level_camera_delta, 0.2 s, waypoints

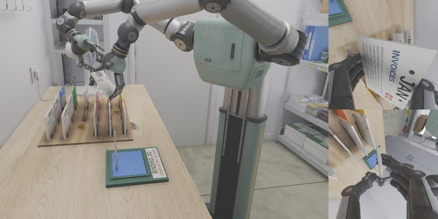R -269 196 1039, 64 60 -49, 72 -68 11, 30, tips 0 -24 145, 23 23 146, 0 23 146, -23 23 147. L -230 275 968, -44 90 4, -88 -44 17, 78, tips 0 46 145, 23 -49 146, 0 -50 147, -23 -50 147. Base. Camera 485, 1 34 94, 100 -3 0

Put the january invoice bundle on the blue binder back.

R507509498500500500499t500500499i500500500m500500500r500500499 L501499500500500500486t500496500i500504500m500506500r500506500 B500500500
